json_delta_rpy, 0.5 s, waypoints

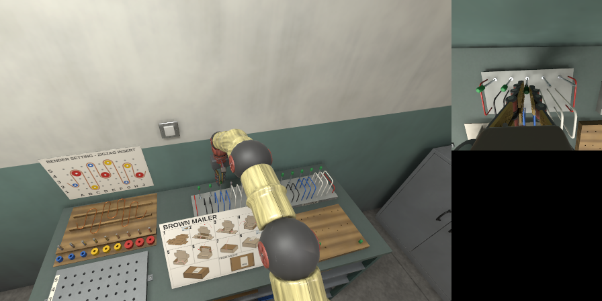R 793 5 1004, 0 0 -100, 0 -100 0, 12. Base. Camera 63 171 1897, 72 -19 -67, -25 -97 0

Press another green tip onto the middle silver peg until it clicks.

{"arm": {"position": {"x": 0.0, "y": -0.3, "z": -9.7}, "rotation": {"roll": 0.0, "pitch": 0.1, "yaw": 0.0}, "grip": 0.00}, "base": {"forward": 0.0, "left": -0.1, "turn_left": 0.0}}
